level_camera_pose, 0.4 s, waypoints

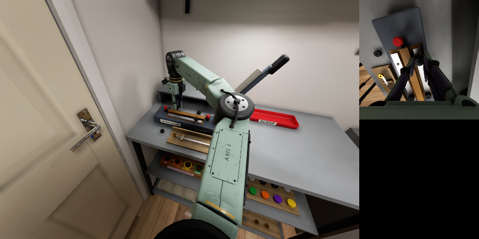R -18 416 618, 0 100 0, 55 0 84, 20. Base. Head 13 40. Camera 507, 0 64 77, 100 0 0
R495604405500600500555500584020 B500500500 E500500

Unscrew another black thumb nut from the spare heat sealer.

R495604405500600500468500595000
